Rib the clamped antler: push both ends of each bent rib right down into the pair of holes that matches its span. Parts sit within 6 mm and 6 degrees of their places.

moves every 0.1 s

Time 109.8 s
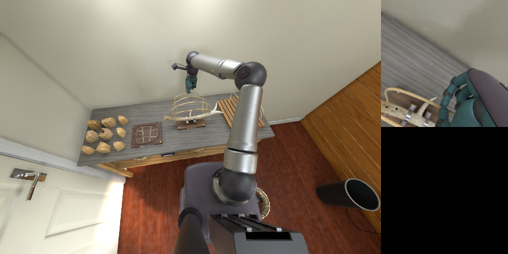C560 R498659405497585447492552585000t518536606i520551608m506545563r490543556l478542551e551573338 E500560

R502505496
R502506495
R502508494
R502508494
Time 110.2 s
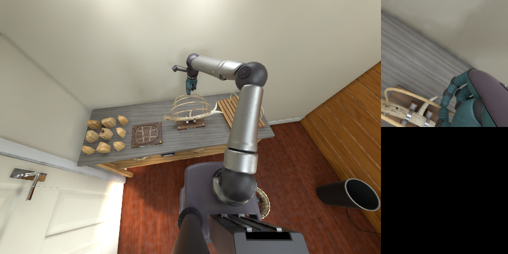C560 R498661403497585447492552585000t518536606i520551608m506545563r490543556l478542551e552573338 E500560

R501508494
R501507494
R501505496
hold
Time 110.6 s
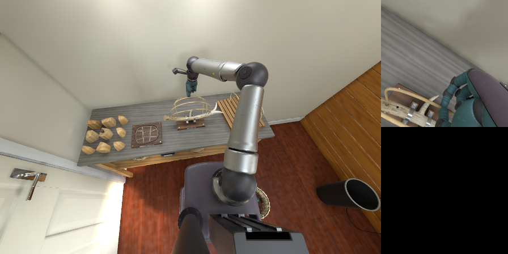C560 R498664402497585447492552585000t518536606i520551608m506545563r490543556l478542551e553573338 E500560

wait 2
Rt501502499i500498498
Rt501500500i500499500
Rt500498500i500502500
Rt500495500i500504500
Rt499490500i499514500m500499503r500499502l500499501
Rt499492502i498512500m500499507r500498506l501497503
